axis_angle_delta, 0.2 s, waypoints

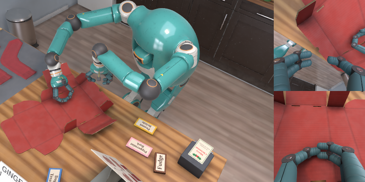R 600 -64 10, 6 62 -78, 100 2 8, 0, tips 0 -6 129, 12 3 130, -12 1 128. L 432 -4 118, -7 -10 -99, 78 -63 1, 36, tips 0 27 129, 12 -26 131, -12 -26 130. Base. Camera 1001 817 1128, -50 -48 -72, -77 63 12

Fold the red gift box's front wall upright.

right position: -0.1 -0.1 -1.0; rotation: -0.60 0.78 0.19 0.6; thumb: 0.0 0.1 0.0; index: 0.0 0.0 0.0; middle: 0.0 0.1 0.2
left position: -0.6 -2.1 -0.7; rotation: 0.10 -0.22 0.97 9.3; gripper: 3.5; thumb: 0.0 0.0 0.0; index: 0.0 0.0 -0.1; middle: 0.0 -0.1 -0.1
base: 0.0 0.0 0.0
